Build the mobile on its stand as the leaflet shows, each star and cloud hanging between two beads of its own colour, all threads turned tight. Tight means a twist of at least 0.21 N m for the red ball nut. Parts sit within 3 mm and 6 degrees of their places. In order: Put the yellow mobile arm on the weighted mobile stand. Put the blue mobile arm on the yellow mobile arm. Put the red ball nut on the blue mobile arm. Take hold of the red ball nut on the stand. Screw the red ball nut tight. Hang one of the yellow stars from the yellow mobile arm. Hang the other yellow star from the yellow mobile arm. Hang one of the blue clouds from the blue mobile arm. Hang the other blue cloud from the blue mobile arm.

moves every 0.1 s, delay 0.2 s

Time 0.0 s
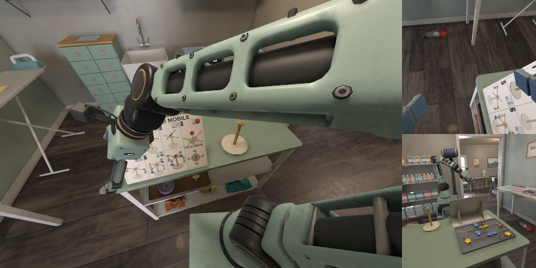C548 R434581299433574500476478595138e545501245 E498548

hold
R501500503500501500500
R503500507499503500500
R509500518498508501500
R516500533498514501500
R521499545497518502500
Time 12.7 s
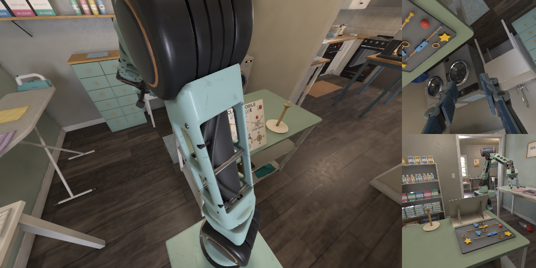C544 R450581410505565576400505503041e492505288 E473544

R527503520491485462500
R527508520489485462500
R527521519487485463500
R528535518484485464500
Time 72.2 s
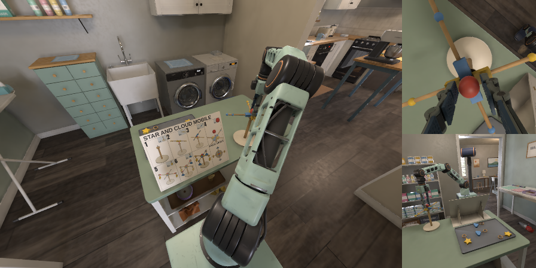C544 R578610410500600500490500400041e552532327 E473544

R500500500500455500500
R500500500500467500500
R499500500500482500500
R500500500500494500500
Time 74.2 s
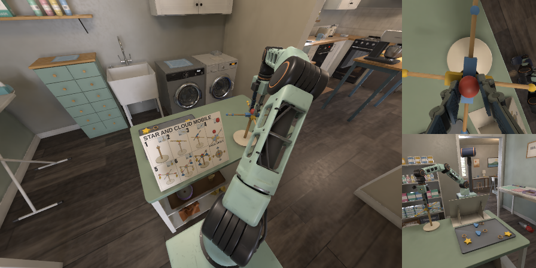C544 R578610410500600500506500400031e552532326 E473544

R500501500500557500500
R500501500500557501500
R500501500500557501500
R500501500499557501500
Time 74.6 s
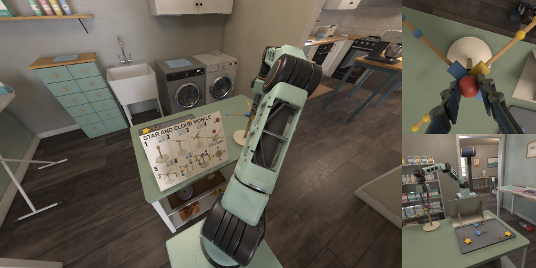C544 R578609410500600500428501430031e549531327 E473544

R500501500499557501500
R500501500499557501500
R500501500500557501500
R500501500500557501500
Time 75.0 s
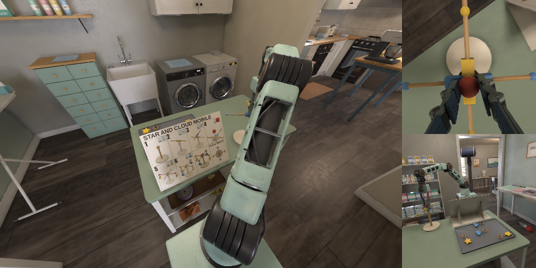C544 R578609410501600500400501498031e545531329 E473544

R500501500500557501500
R500501500500557501500
R500501500500558501500
R500501500500557501500
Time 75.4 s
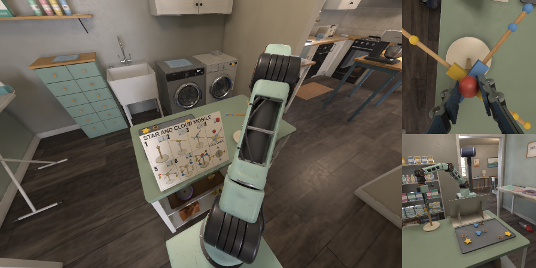C544 R578609410501600500442501581031e540531331 E473544

R500501500500557501500
R500501500500558501500
R500501500500557500500
R500501500500558500500
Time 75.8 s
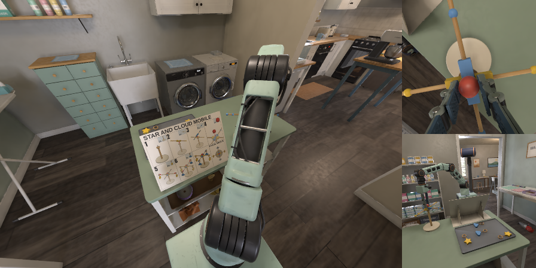C544 R578609410500600500512500599031e537531333 E473544

R500501500500557500500
R500501500500558500500e494501503
R500501500500555500500
R500501500500545500500
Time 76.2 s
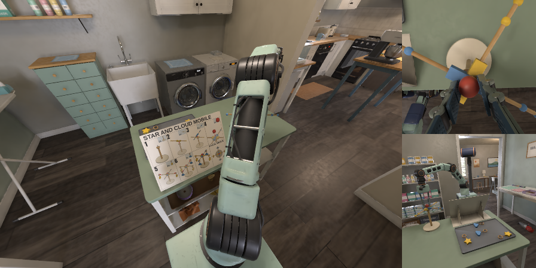C544 R578609410500600500589500545031e533532335 E473544

R500501500500533500500
R500501500500517500500
hold
hold
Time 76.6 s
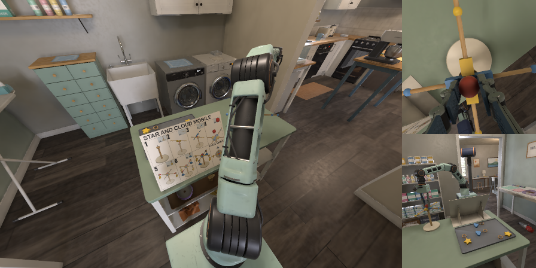C544 R578609410501600500600499496031e531532336 E473544

R500501500500500501511
hold
hold
hold
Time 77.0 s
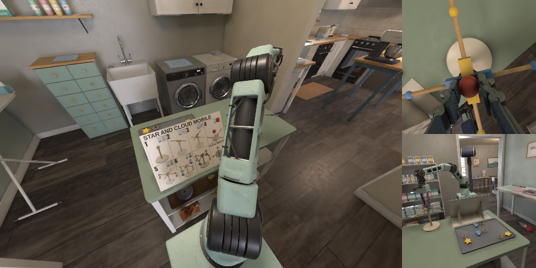C544 R578610410500600500600500495040e531533336 E473544

R500499500500497499500
R500500500500488499500
R500500501500476500500
R500500500500460500500
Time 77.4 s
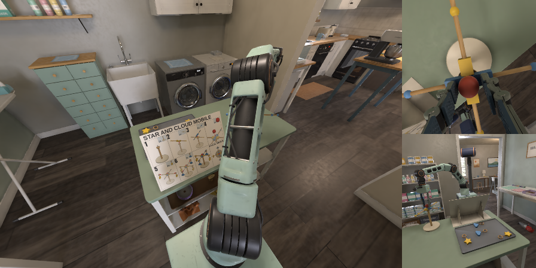C544 R578610410501600500600499499042e531532336 E473544

R500500500500449500500
R500500500500444500500
R501500500500443500500
R500500500500442500500
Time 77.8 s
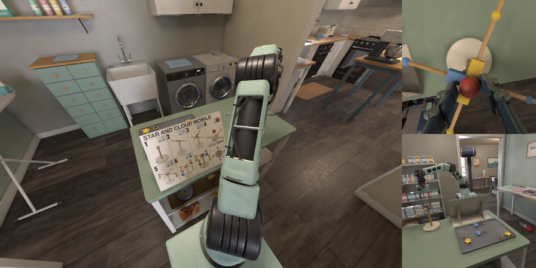C544 R578610410500600500575500567042e534532334 E473544

R500499500500442499500
R500500500500442499500
R500500499500443500500
R500500500500443500500
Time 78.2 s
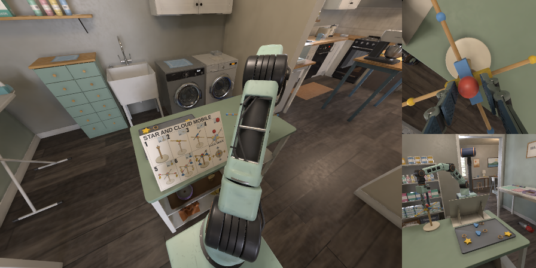C544 R578610410501600500497500600042e537531333 E473544

R500500500500444500500
R500500500500444500500
R500500500500442500500
R500500500500443500500
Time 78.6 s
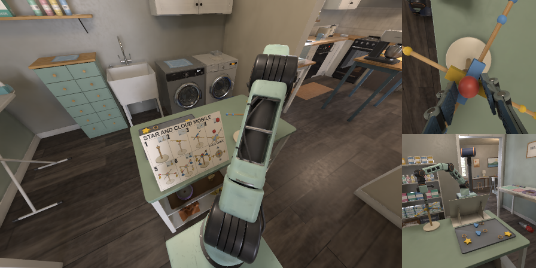C544 R578610410500600500422500563042e541531331 E473544

R500500500500443500500e513500495
R500500500500443500500
R501500499500444499500
R500500500501443499500
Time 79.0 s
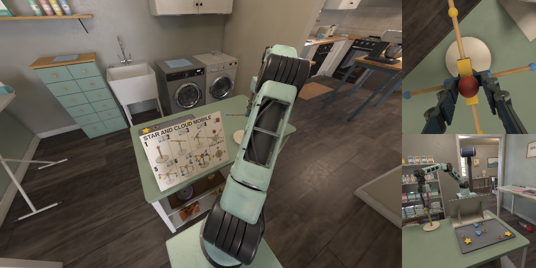C544 R578610410500600500400500492042e545531329 E473544

R500500500501443500500
R500500500500443500500
R500500500500443499500
R500500500500443499500
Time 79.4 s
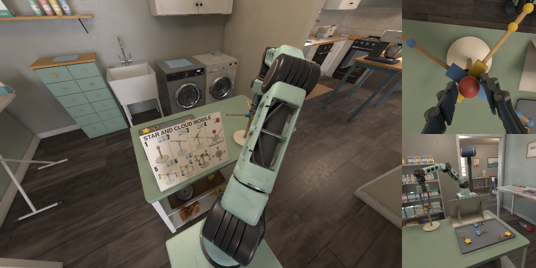C544 R578610410500600500440500420042e549531327 E473544

R500500500500442500500
R500500500500442500500
R500500500500445500500
R500500500500456500500
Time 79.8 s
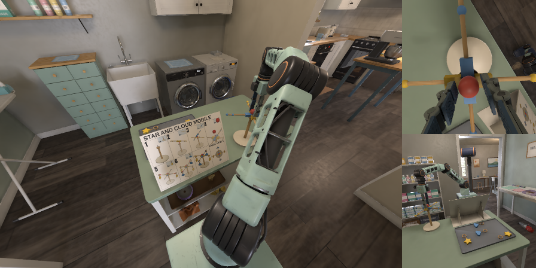C544 R578610410500600500523500403042e553533326 E473544

R501500500500468500500
R500500500500483500500
R499500500501494500500
hold
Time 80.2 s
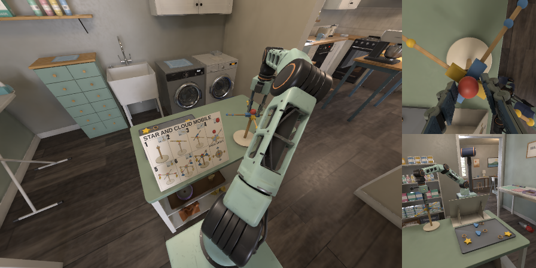C544 R578610410500600500573500432042e556534326 E473544

R500500500500500500500
hold
hold
R500500499500500500473
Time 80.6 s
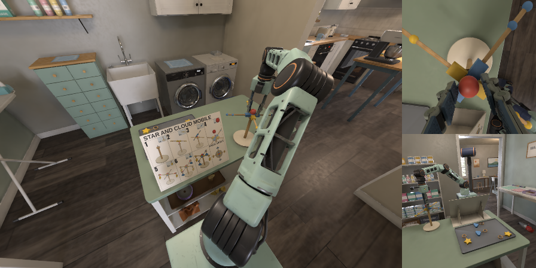C544 R578610410500600500575500434042e556534325 E473544

hold
hold
hold
R501500500500502500500
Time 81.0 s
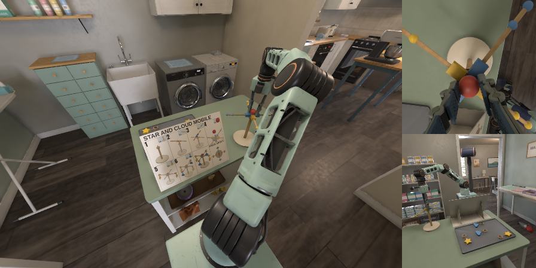C544 R578610410500600500575500434032e556534325 E473544

R501500500500512500500e501502500
R501500500500525500500
R501500500500540500500
R501500500499551500500
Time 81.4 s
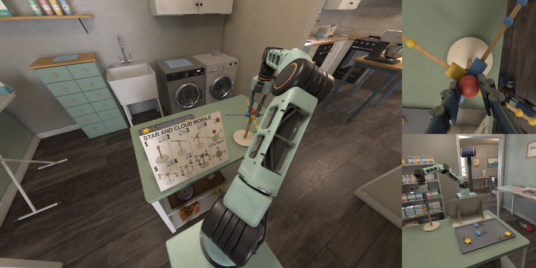C544 R578610410500600500566500425031e556534325 E473544

R501500500499557500500
R501500500500557500500
R501500500500557500500
R501500500499558500500
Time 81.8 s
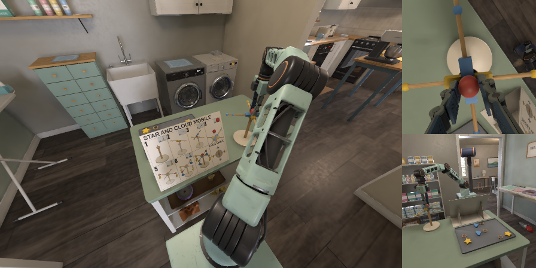C544 R578610410500600500496500400031e553533326 E473544

R501500500499557501500
R501500500499558501500
R500500500499558500500
R500500500499558500500
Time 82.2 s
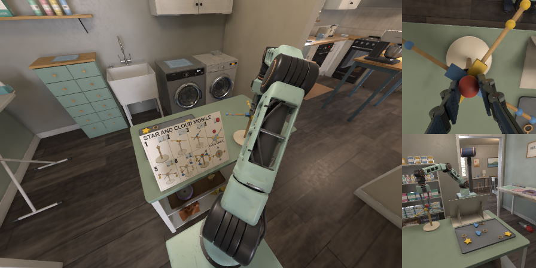C544 R578610410500600500415500447031e547531328 E473544

R500500500500557501500
R500500500500557501500e494498502
R500500500500556501500
R500500500500558501500
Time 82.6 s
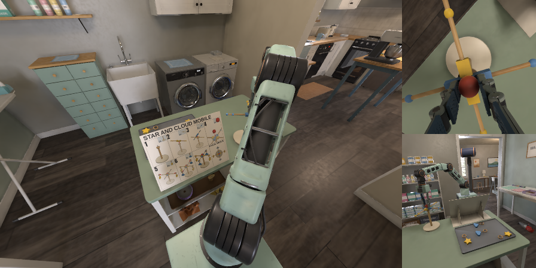C544 R578610410500600500404500529031e543531330 E473544

R500500500500559501500
R500500500500558501500
R500500500500557500500
R500500500500557500500
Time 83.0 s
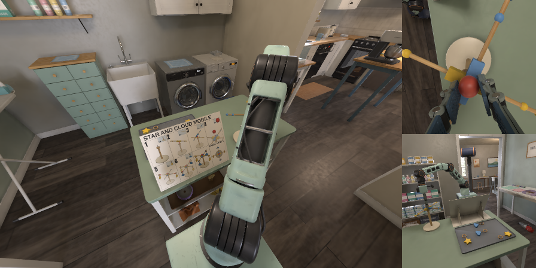C544 R578610410500600500451500587031e540531331 E473544

R500500500500557500500
R499500500500557500500
R499500500500558501500
R500500501500558501500
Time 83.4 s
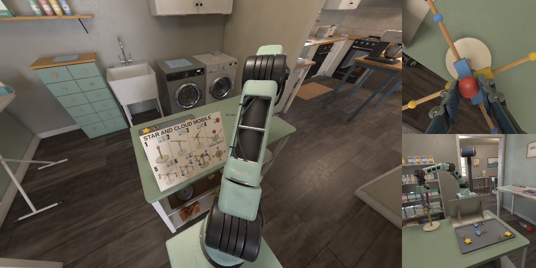C544 R578610410500600500534500594031e536531333 E473544

R500500501500558500500
R500500501499555500500
R500500501500544501500
R500500501500533500500
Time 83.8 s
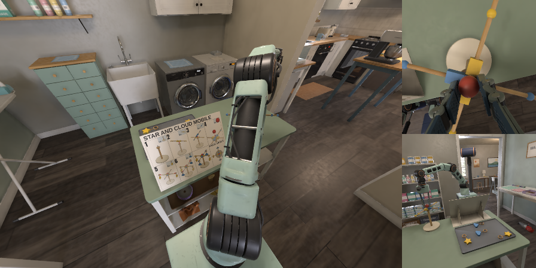C544 R578610410500600500593500536031e532532335 E473544

R500500501500518500500
hold
hold
R500500501500500500510
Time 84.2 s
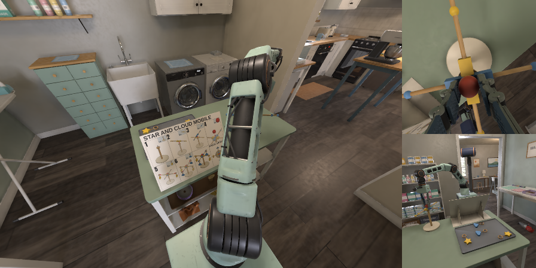C544 R578610410500600500600500496031e530533337 E473544

hold
hold
hold
R500500499500497500500
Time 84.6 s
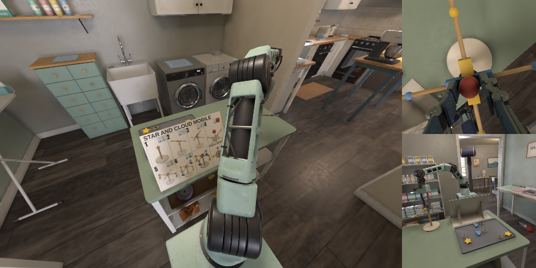C544 R578610410500600500600500495041e530533337 E473544

R500500500500487500500e505498497
R500500500500475500500
R501500500500460500500
R500500500500449500500
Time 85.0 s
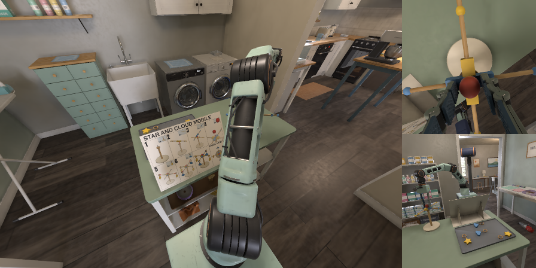C544 R578610410500600500599500515041e531532336 E473544

R500500500500444500500
R500500500500443500500
R500500500501443500500
R500500499501442499500
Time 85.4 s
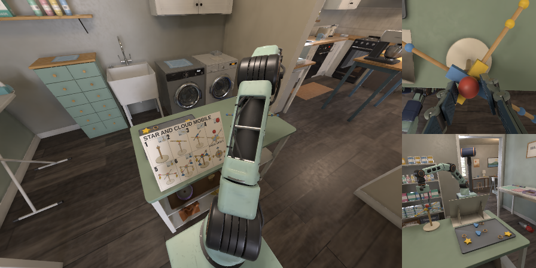C544 R578610410500600500566500575041e534532335 E473544

R500500499500443499500
R500499500500441500500
R501500500500443500500
R500500500500443500500
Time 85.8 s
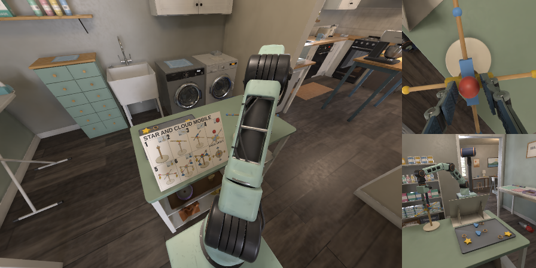C544 R578610410500600500485500599041e537531332 E473544

R499500500500442499500
R500500501500443499500
R500499500500443500500e513502495
R501500500500442500500
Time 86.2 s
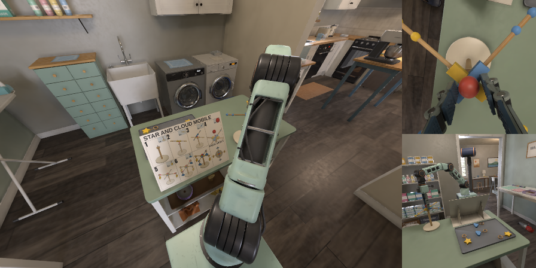C544 R578610410501600500410500544041e542531330 E473544

R501500500500442500500
R500500500500443500500
R499500500500443500500
R500500499500443499500
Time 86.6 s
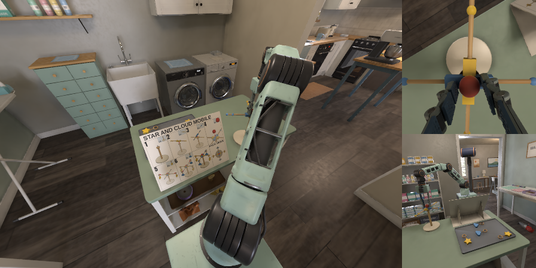C544 R578610410500600500405500469041e546531329 E473544

R500501499501443499500
R500500500500443500500
R501500500500442500500
R500501500500442500500
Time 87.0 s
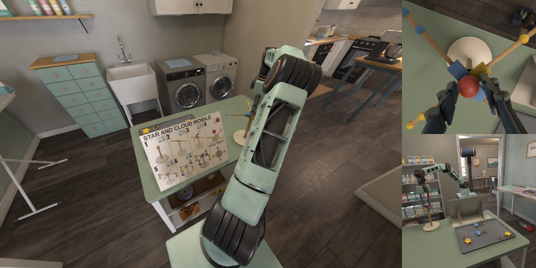C544 R578610410500600500471500404041e551532327 E473544

R500500500501442499500
R500499500501445499500
R500500500500454500500
R500500500500468500500
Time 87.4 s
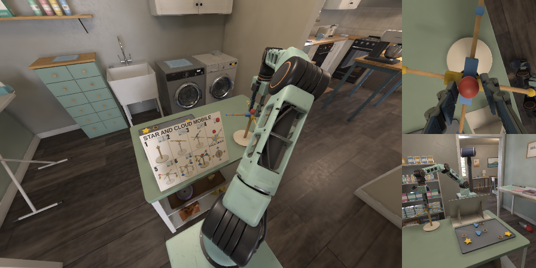C544 R578610410501600500554500416041e554533325 E473544

R500500500500482500500
hold
hold
hold
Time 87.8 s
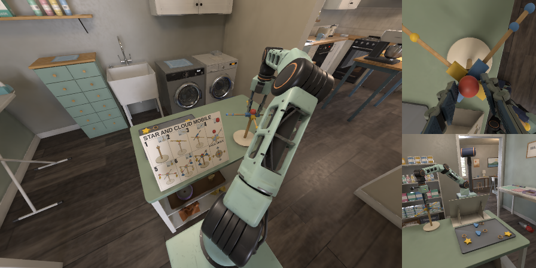C544 R578610410500600500577500436041e556534325 E473544

R500500500500500500474
hold
hold
hold
hold
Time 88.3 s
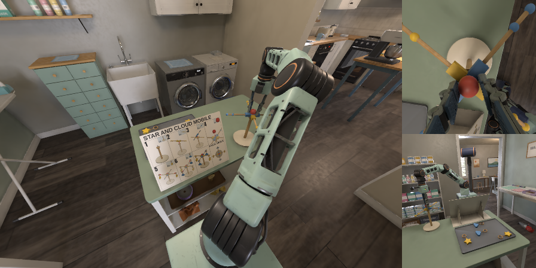C544 R578610410500600500577500436032e556534325 E473544

hold
R501500500500507500500e502502500
R500500500500518500500
R500500500500532500500
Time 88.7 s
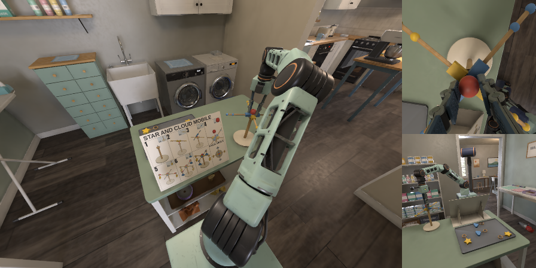C544 R578610410500600500576500435031e556534325 E473544

R500500500500546500500
R500500500500554501500
R500500500500558501500
R500501500499558501500
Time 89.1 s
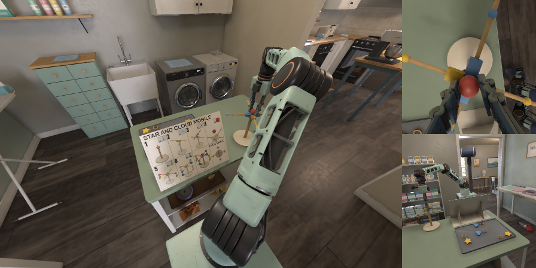C544 R578610410500600500542500409031e554533325 E473544

R500501500499558500500
R500501500499557500500
R500501500499557500500
R500501500499558501500
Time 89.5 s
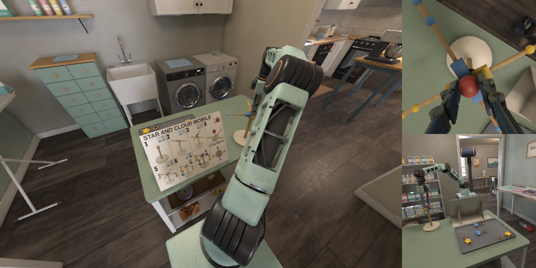C544 R578610410500600500448500414031e549531327 E473544

R500501500500557501500
R500501500500556501500e494499502
R500501500500557501500
R500501500499557501500
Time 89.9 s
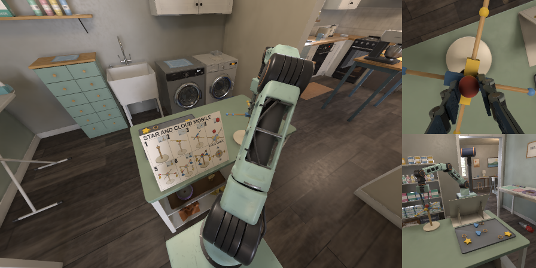C544 R578610410500600500401500484031e545531329 E473544

R500501500499558501500
R500501500500558501500
R500500500500558500500
R500500501500559500500
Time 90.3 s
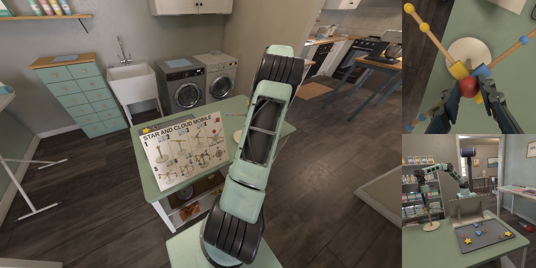C544 R578610410500600500422500563032e541531331 E473544

R501500501500559500500
R500500500500557500500
R500500500500558501500
R500500500500559501500
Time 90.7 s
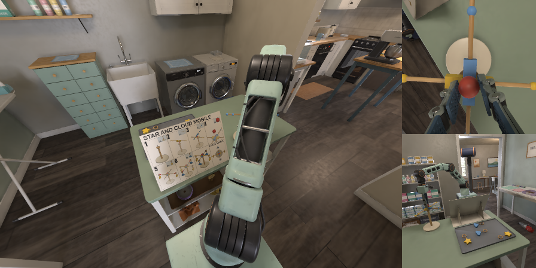C544 R578610410500600500487500599031e538531332 E473544

R500500500500557500500
R500500500500558500500
R500500500500558500500e493501503
R500500500500553500500
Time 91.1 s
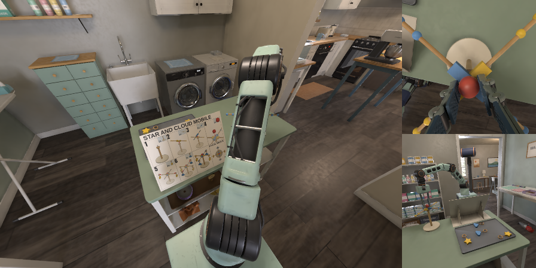C544 R578610410500600500567500575032e534532334 E473544

R500500500500540500500
R500500500500525500500
R500500500500512500500
hold
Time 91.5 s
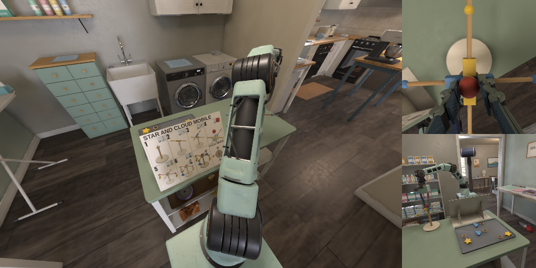C544 R578610410500600500600500506031e531532336 E473544

hold
R500500500500501500515
hold
hold
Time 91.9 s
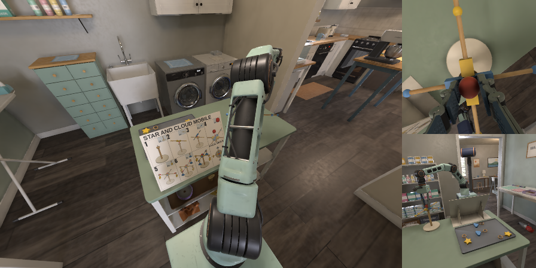C544 R578610410500600500600500501031e531532336 E473544

hold
hold
hold
R500498500
R500492500e501492500
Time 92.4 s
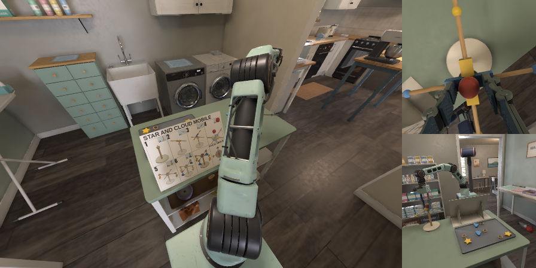C544 R578610410500600500600500500046e531533336 E473544

R500484500e501483500
R500477500e501478500
R500475500e501479500
R500475500e500480500
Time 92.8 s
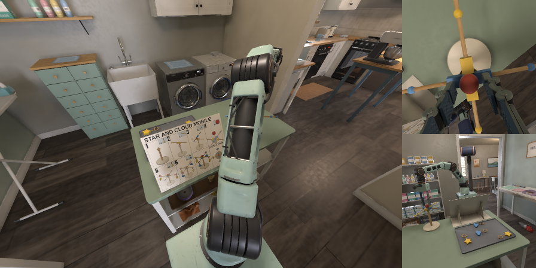C544 R578610410500600500600500500046e531532336 E473544

R500479500e500481500
R500483500e500481501
R500481500e500480501
R500481499e500480501
